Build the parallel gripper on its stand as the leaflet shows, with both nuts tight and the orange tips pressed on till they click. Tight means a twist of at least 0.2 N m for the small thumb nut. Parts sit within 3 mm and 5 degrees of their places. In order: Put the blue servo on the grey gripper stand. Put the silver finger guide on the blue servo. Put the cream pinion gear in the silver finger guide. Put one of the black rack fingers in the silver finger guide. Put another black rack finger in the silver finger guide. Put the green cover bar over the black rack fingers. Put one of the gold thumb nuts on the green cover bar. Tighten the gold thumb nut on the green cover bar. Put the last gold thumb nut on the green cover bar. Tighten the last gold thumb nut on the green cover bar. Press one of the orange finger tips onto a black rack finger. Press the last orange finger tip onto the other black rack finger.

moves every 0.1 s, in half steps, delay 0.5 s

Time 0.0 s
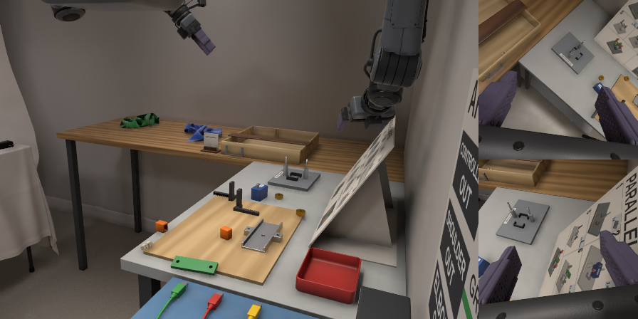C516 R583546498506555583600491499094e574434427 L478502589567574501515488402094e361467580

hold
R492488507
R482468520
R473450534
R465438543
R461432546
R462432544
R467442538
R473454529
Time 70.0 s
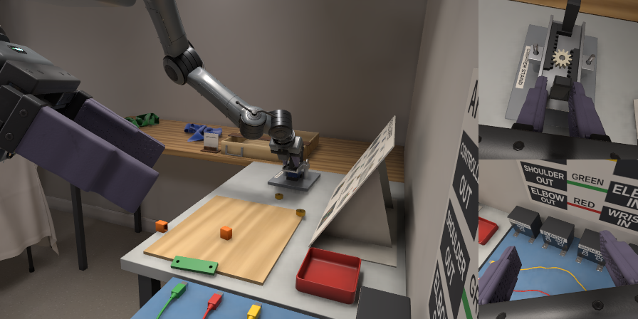C516 R485522317583555507515491401094e409412302 L548588553529571564591501458028e459512545

L459482413494516508507
L450502399492520512500
L450508399491524514500
L449512397493526515500
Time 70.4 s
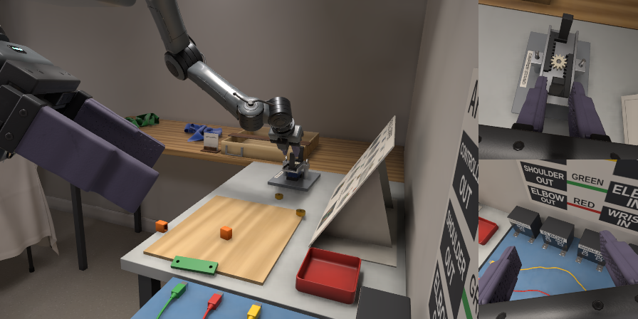C516 R485522317583555508515491401094e409412302 L546574547531572563589502454028e460507552

L450514395492528516500
L451514396492530518500
L449516397493530519500
L450516399495532520500e509522467
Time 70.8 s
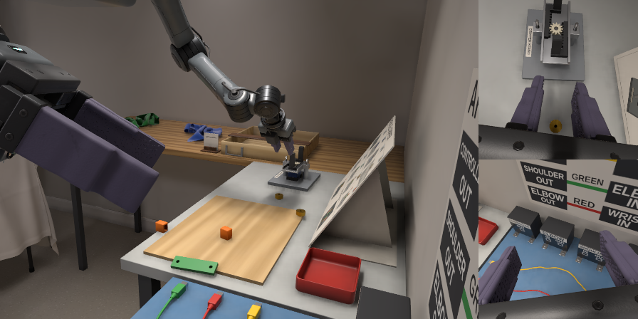C516 R485522317583555508515491401094e409412302 L535575525534578553580506440035e463502556

L451516402495532520500
L449516401495532520500
L450516404497532521500
L450516404500532520500
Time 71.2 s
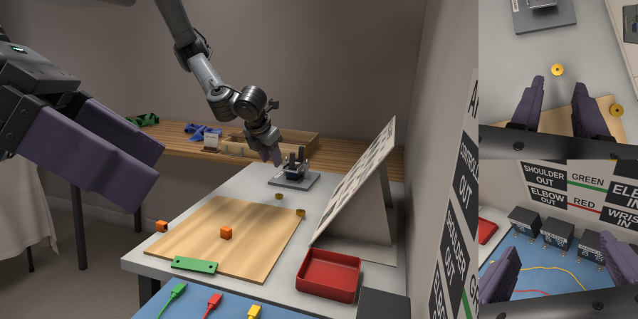C516 R485522317583555507515491401094e409412302 L524578503534585542563513423035e466504553

L452516405501532521500
L450516404503532521500
L447516405503532521500
L448516403504532520500e499528427
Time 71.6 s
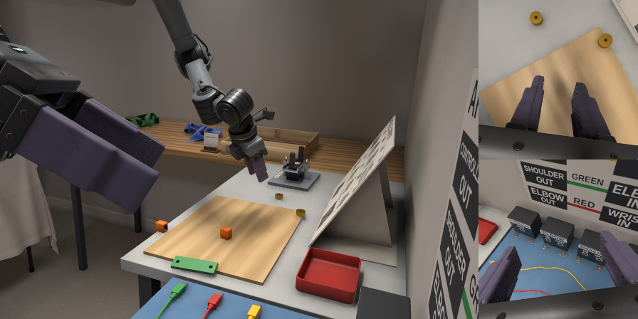C516 R485522317583555507515491401094e409412302 L512582481529590532540519410035e466510544

L448516403505530518500e500526419
L448516403506528516500
L447518405506528516500
L447518405507524514500
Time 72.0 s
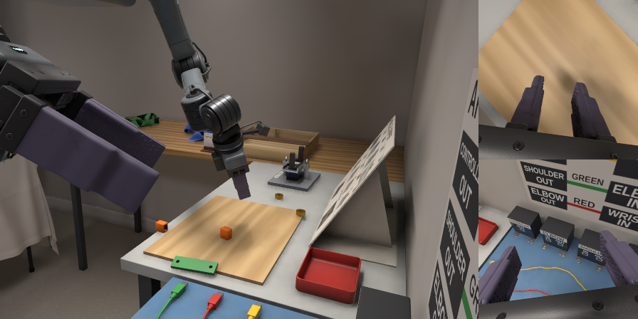C516 R485522317583555507515491401094e409412302 L503585463523593528516525405035e465517531

L449516406508522512500
L456516415507518510500
L464516430504514506500
L475520453502510505500
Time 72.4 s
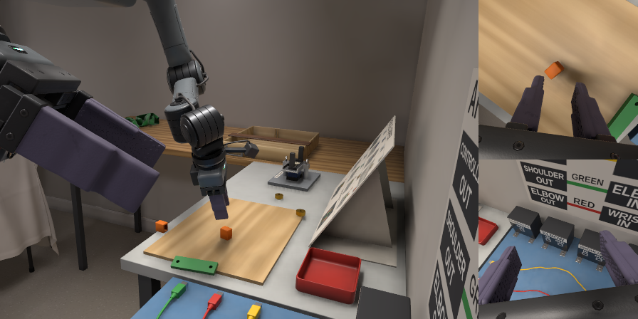C516 R485522317583555507515491401094e409412302 L491589441517594528491530405035e464522512

L484522473501506503500
L492514490
L499504497
hold
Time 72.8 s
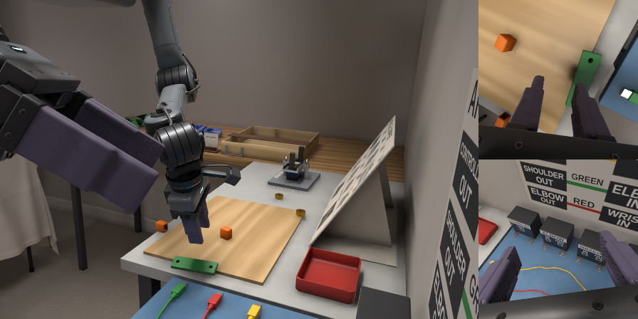C516 R485522317583555507515491401094e409412302 L481593421515594531475534409035e461523493

hold
L504512500
L509524500499500502500
L510530502
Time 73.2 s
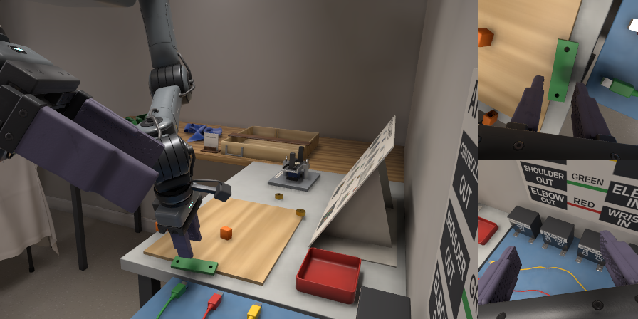C516 R485522317583555507515491401094e409412302 L479595419514594531473534410035e459523488

L508534506
L507534510
L505528509
L503522508500498500500
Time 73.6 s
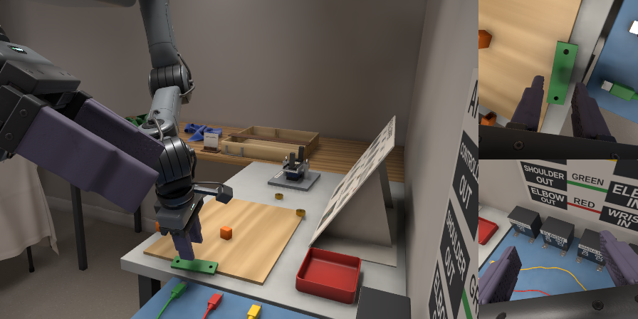C516 R485522317583555507515491401094e409412302 L481599419514594531473534410035e459523488

L502514505
L501508503
hold
hold
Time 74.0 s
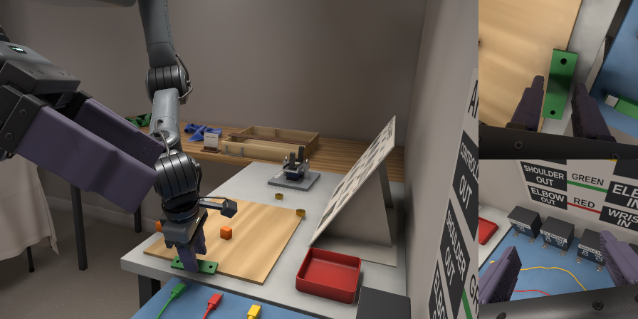C516 R485522317583555507515491401094e409412302 L482605421514594531473534410035e457523487

L500500500500500500465
hold
hold
hold
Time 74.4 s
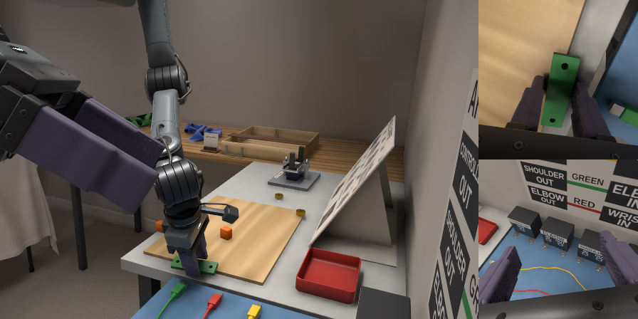C516 R485522317583555507515491401094e409412302 L482607421513594531473534410035e457523486

hold
hold
hold
hold
L500484500
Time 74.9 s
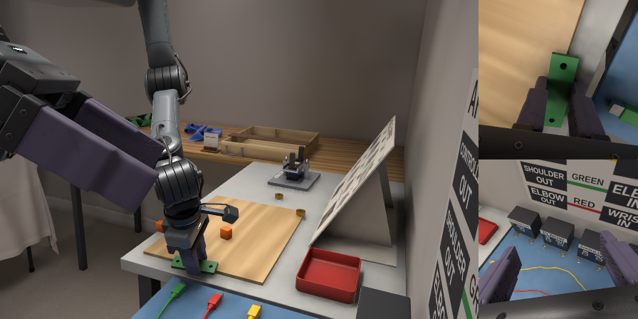C516 R485522317583555507515491401094e409412302 L482607421513594531473534410027e457523486

L500464500
L500446500
L501434503499502502500
L511430523497502501500
L525432547497502501500e521500560
L536448570497502503500e517498572
L542464581497502503500
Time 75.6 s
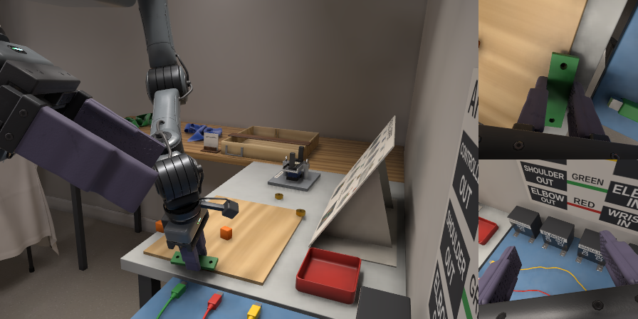C516 R485522317583555508515491401094e409412302 L482600421513594531473533410027e458523489

L546476592497502503500
L547482593497502503500
L547484593497502503500
L546486590495502502500
